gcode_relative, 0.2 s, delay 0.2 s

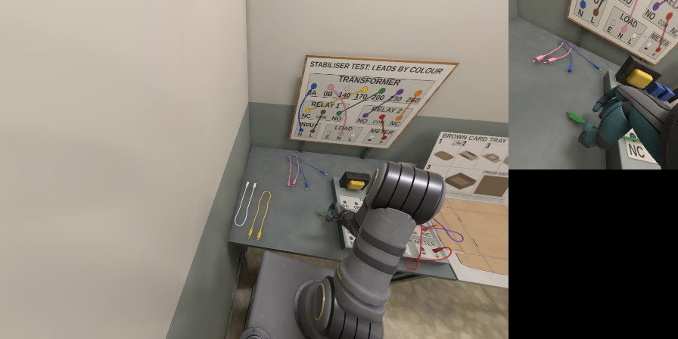R 423 -54 50, 6 31 -95, 98 -20 0, 13, tips 14 21 91, 14 57 91, 6 36 62. Base. Camera 14 178 765, 62 17 -77, 26 -97 0

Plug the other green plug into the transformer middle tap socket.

G91 G1 X2.4 Y2.6 Z-13.6 A-0.1 B0.0 C-0.7 S12.9
